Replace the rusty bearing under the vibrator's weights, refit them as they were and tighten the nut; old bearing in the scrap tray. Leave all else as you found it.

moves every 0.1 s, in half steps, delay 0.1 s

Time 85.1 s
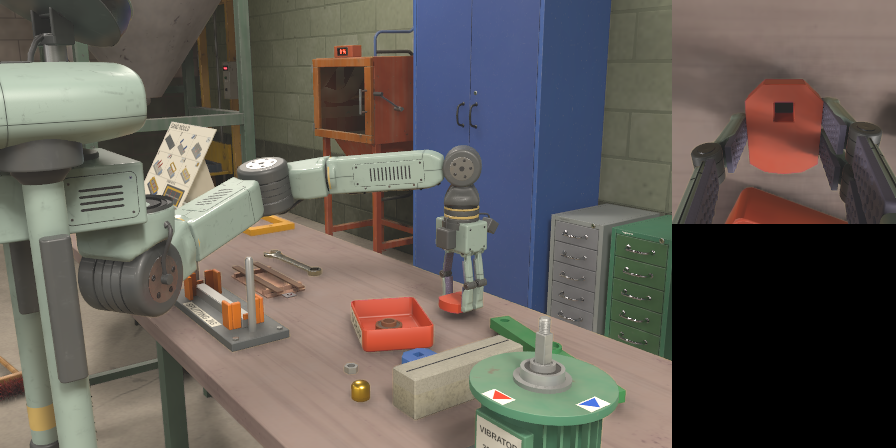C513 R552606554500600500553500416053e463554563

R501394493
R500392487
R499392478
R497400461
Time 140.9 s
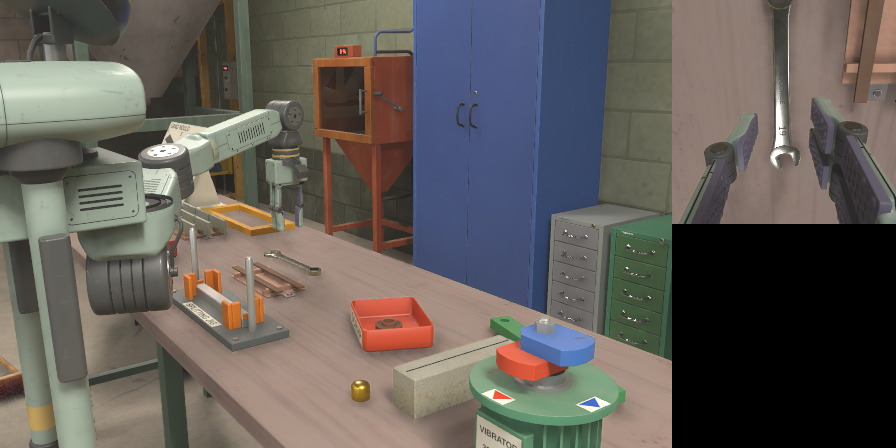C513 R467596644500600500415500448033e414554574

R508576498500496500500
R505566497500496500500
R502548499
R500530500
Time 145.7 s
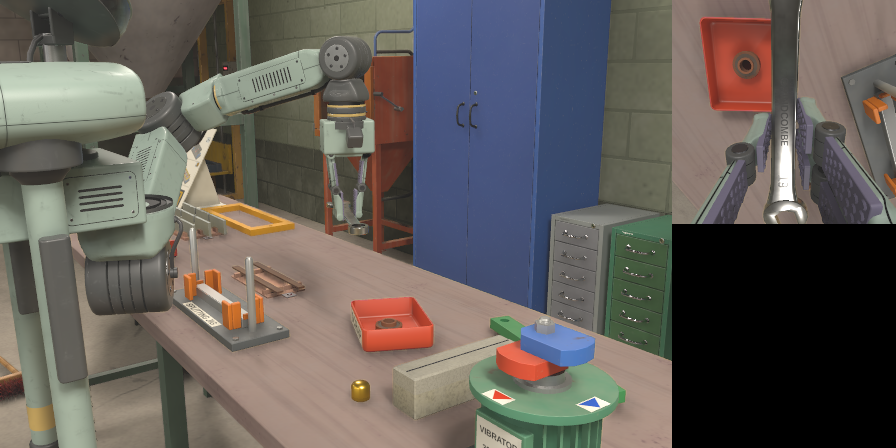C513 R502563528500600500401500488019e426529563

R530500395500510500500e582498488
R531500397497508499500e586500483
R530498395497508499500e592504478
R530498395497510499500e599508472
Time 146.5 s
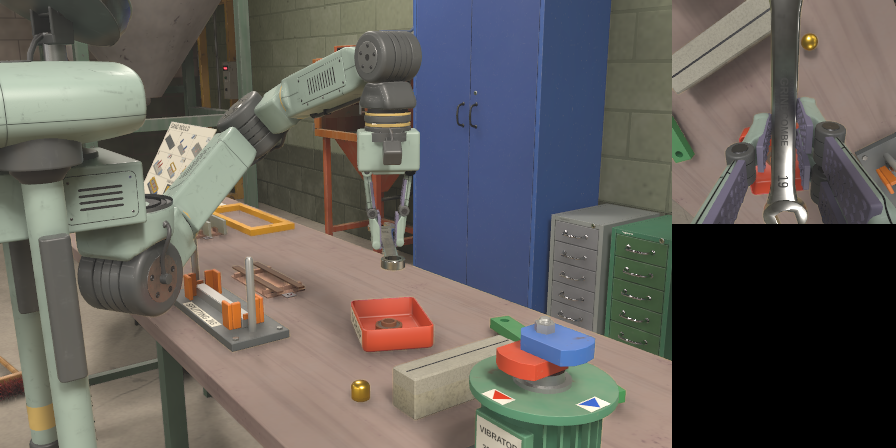C513 R515563482499600501400499502019e466530549

R530500395499510498500
R529498396499510498500e574498427
R528498399497510499500e577512423
R530500398498510501500e567508417
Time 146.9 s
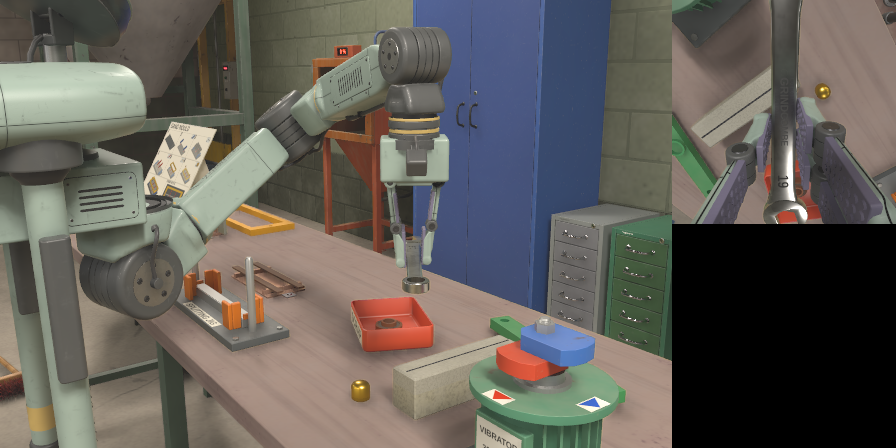C513 R521562459500600500401500510019e484530533

R530500395500510500500
R530498398499508498500
R530498395499510498500
R531500397499510498500
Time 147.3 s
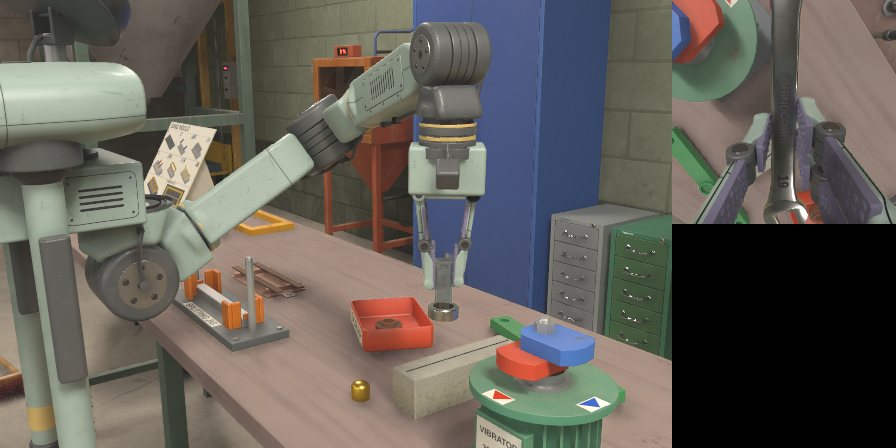C513 R527563436499600500401499517019e494529512

R531500397499510498500
R530498398499510498500
R531498397498510496500
R531500397498510496500
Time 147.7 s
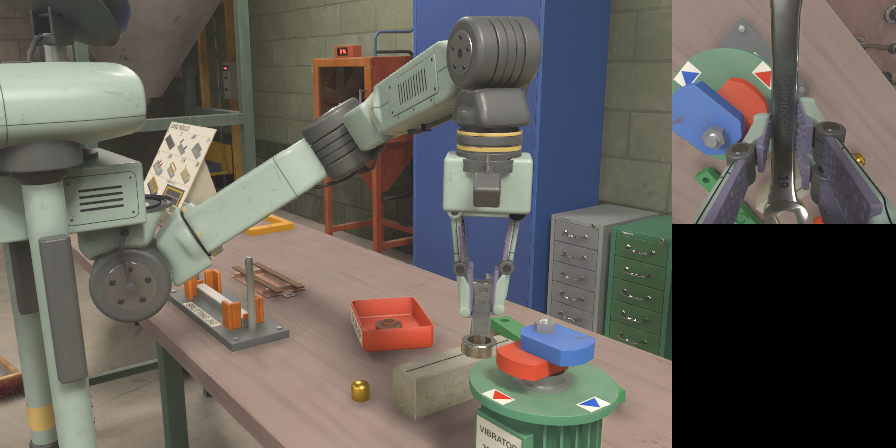C513 R534563413499600501403499525019e499531487

R531500400499508498500
R527500411499508498500
R525500428499508498500
R519510458
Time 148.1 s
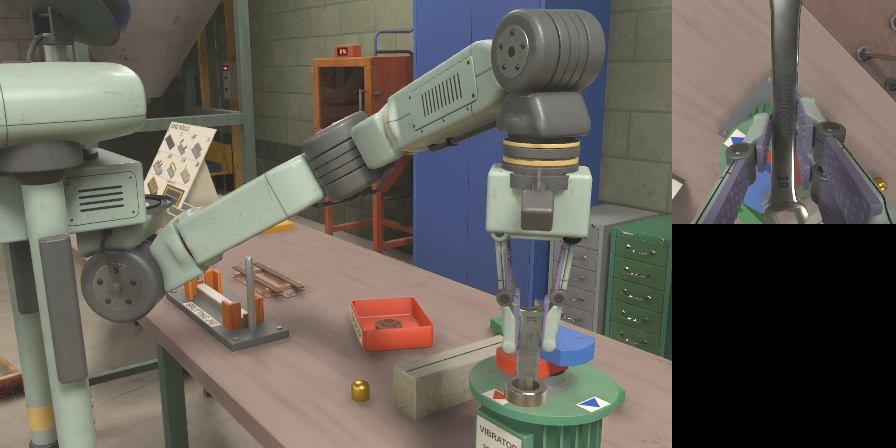C513 R540563392499600501405499531019e498534462

R512522489499502498500
R509526509499502498500
R505524513
R501512511
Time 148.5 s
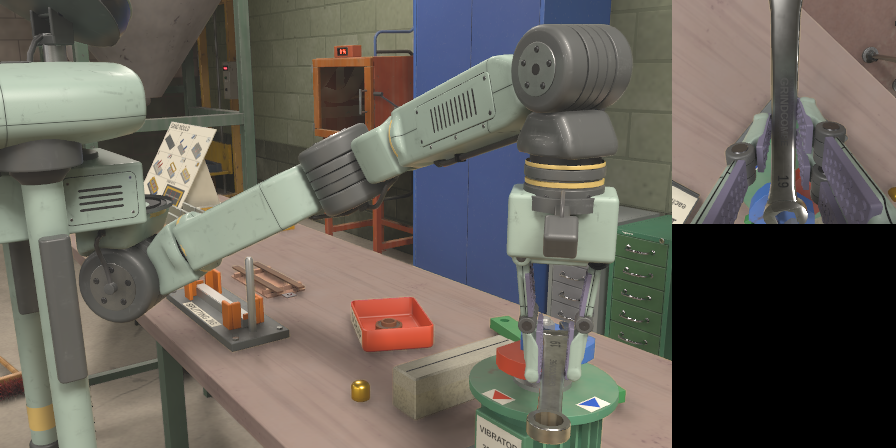C513 R542568389500600500406500533019e499536464

hold
hold
hold
hold
R500500504
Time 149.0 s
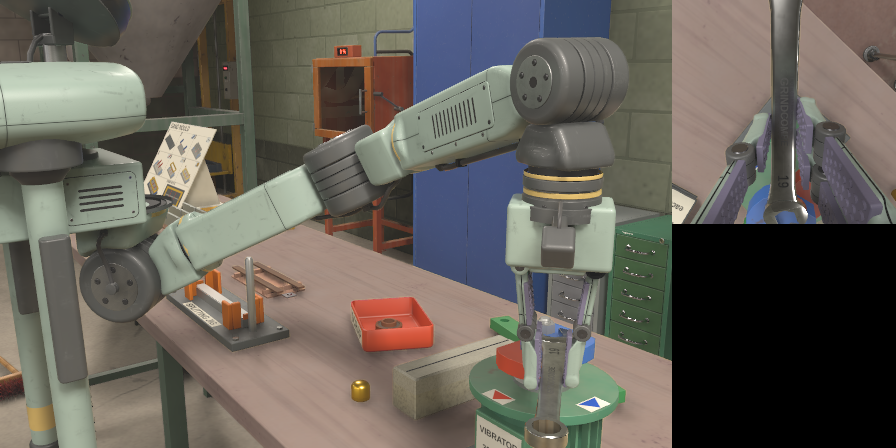C513 R542569390500600500406500533019e499536464

R501498511
R502498512
R499498512
R499500512
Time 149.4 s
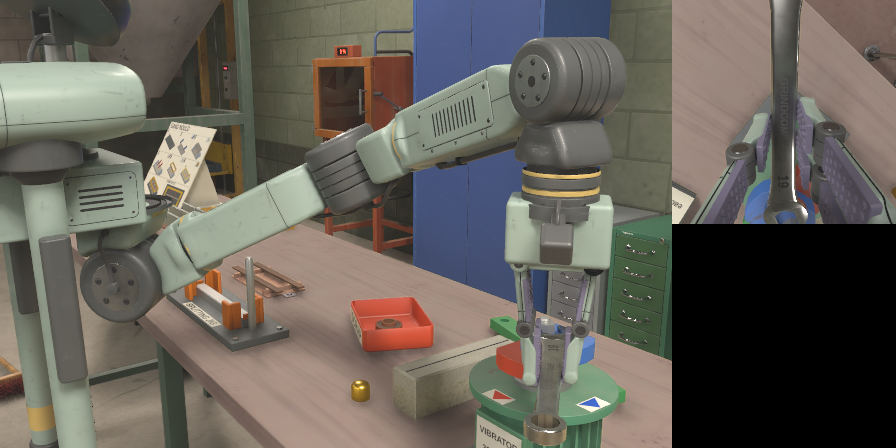C513 R542569392500600500406500533019e500536467

R503500514
R503500514
R499498512
R499498512
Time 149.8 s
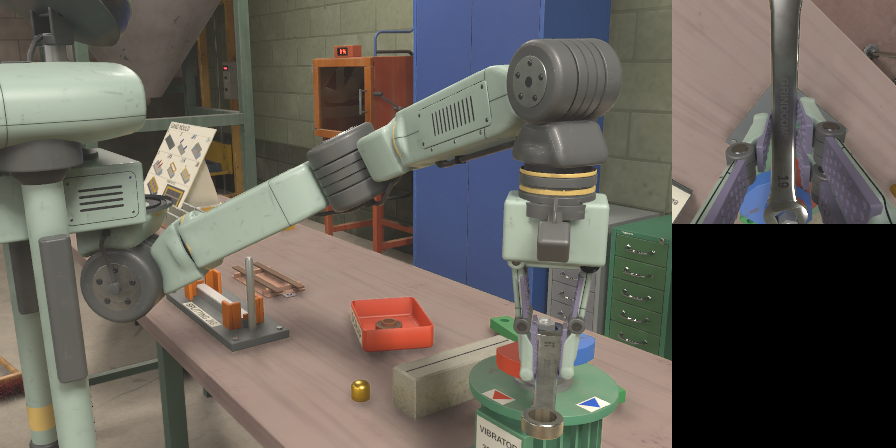C513 R542569395500600500405500532019e500536470

R499498512
R501500511
R500498509
hold
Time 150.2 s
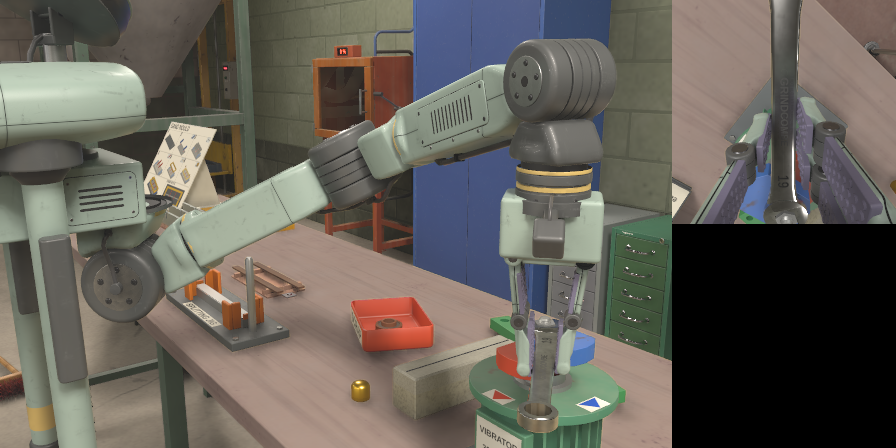C513 R542569397500600500406500533019e501535472

hold
R494500506502508499500
R484500508502518499500
R479498511500526500500
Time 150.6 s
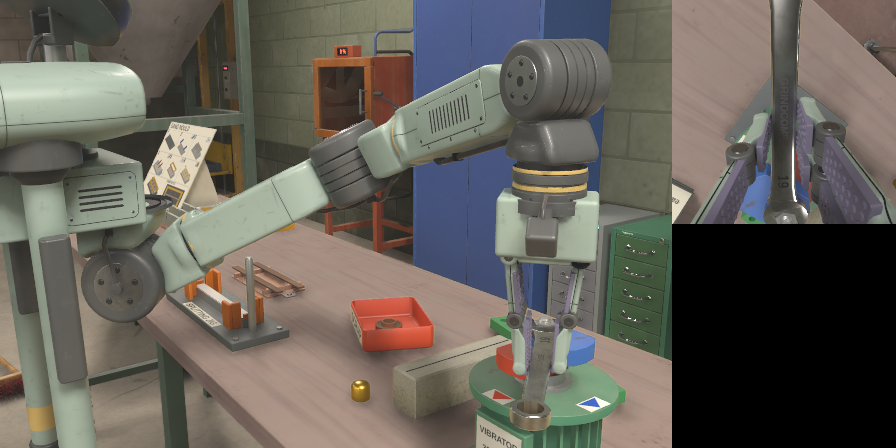C513 R540569397500600500408500539019e501535474

R478498514501530502500
R477498517501530502500
R477498517501530502500
R478498518501532502500
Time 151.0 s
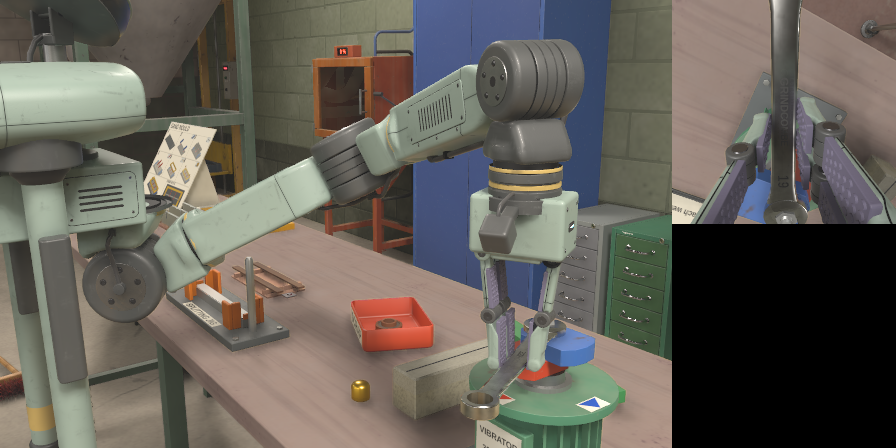C513 R536569400500600500418500557019e502535479

R479498520501532502500
R480498522501532502500
R481498524503532501500
R482498526503534501500
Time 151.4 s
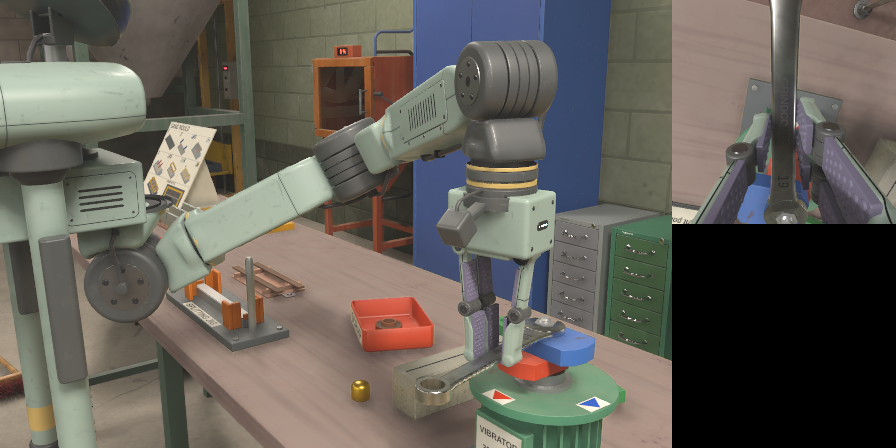C513 R532569403500600499432501574019e502536485

R482498526503534501500
R486498525503530501500
R487498523503526501500
R493498517502518499500
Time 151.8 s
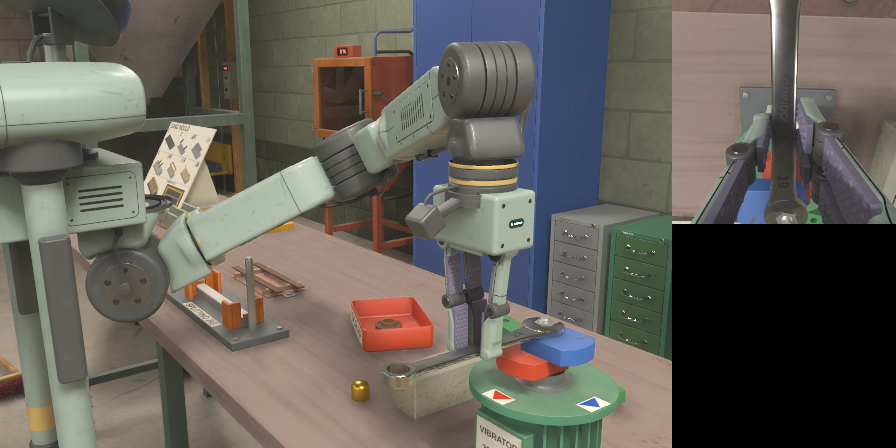C513 R529569407500600499448501585019e502536489

hold
hold
R500498504503502501500
R503498501503496501500
R505498497502492499500
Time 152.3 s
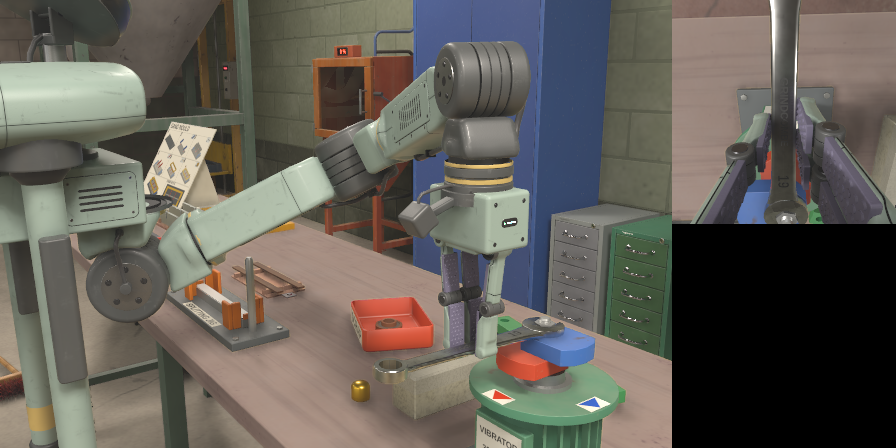C513 R528569408500600499449501586019e502537489

R506500494502490499500
R497498490502492499500
R487498484
R476496472
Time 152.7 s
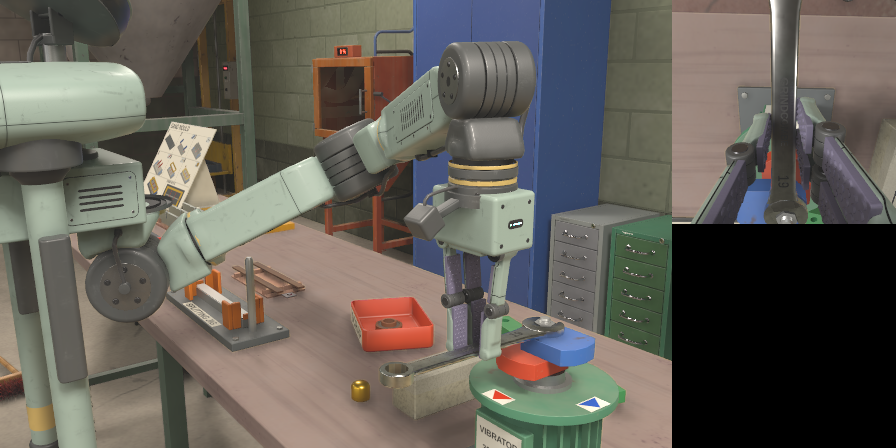C513 R528569406500600500445500584019e502536487

R471496468
R472492474
R480488488498498501500
R484490520498494501500
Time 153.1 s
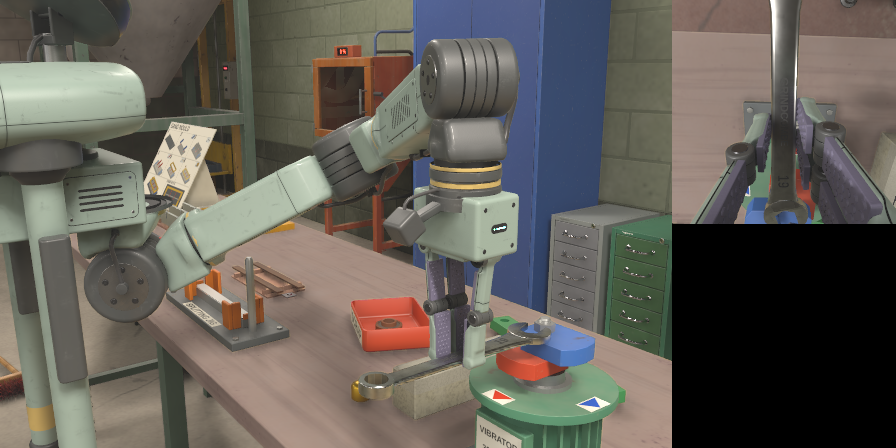C513 R523567400500600501445500583019e502535483

R485494553500490500500
R482496582500486500500
R478498600500484500500
R477498605501482502500
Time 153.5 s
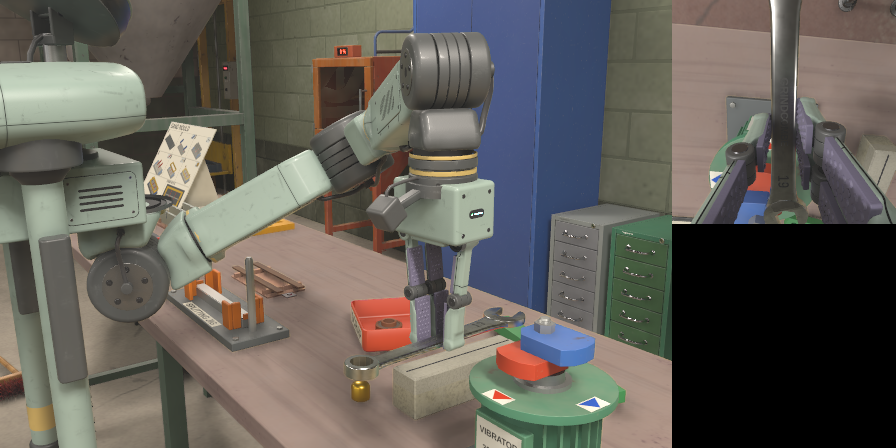C513 R519566413501600499437501578019e500534501

R479498604501482502500
R479498604501482502500
R478500607501482502500
R477500605501484502500
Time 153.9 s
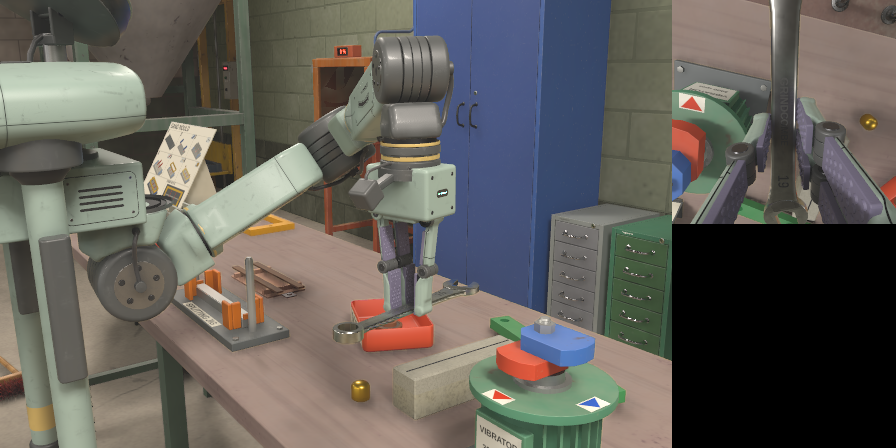C513 R514566436501600499427501569019e492535523

R477498605501484502500
R478498607503482501500
R477500610503482501500
R476500608501482502500
